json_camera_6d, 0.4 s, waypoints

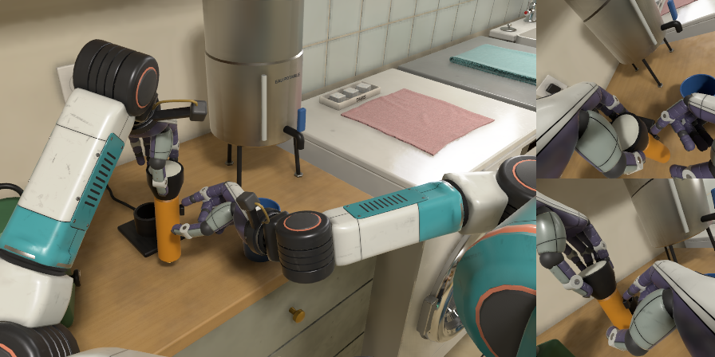R -128 55 733, -93 24 29, 8 -62 78, 25, tips 15 17 122, 16 78 123, 7 37 87, -8 31 78, -18 32 70. L -154 -6 723, 0 84 54, 2 54 -84, 49, tips 15 -14 122, 21 -78 123, 4 -78 123, -12 -71 120, -27 -72 108. Camera 581, 0 -85 -53
{"right": {"position": [-0.128, 0.055, 0.733], "rotation": [-0.366, -0.746, -0.557, 0.084, -0.622, 0.778], "gripper": 0.025, "thumb": [0.015, 0.017, 0.122], "index": [0.016, 0.078, 0.123], "middle": [0.007, 0.037, 0.087], "ring": [-0.008, 0.031, 0.078], "little": [-0.018, 0.032, 0.070]}, "left": {"position": [-0.154, -0.006, 0.723], "rotation": [1.000, -0.008, 0.013, 0.015, 0.536, -0.844], "gripper": 0.049, "thumb": [0.015, -0.014, 0.122], "index": [0.021, -0.078, 0.123], "middle": [0.004, -0.078, 0.123], "ring": [-0.012, -0.071, 0.120], "little": [-0.027, -0.072, 0.108]}}

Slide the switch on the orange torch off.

{"right": {"position": [-0.103, 0.051, 0.742], "rotation": [-0.366, -0.746, -0.557, 0.083, -0.622, 0.779], "gripper": 0.026, "thumb": [0.015, 0.017, 0.122], "index": [0.015, 0.078, 0.123], "middle": [0.007, 0.036, 0.087], "ring": [-0.009, 0.031, 0.078], "little": [-0.018, 0.032, 0.071]}, "left": {"position": [-0.154, -0.007, 0.722], "rotation": [1.000, -0.009, 0.012, 0.015, 0.537, -0.844], "gripper": 0.034, "thumb": [0.016, -0.035, 0.117], "index": [0.020, -0.062, 0.121], "middle": [0.004, -0.070, 0.121], "ring": [-0.012, -0.071, 0.120], "little": [-0.027, -0.072, 0.108]}}
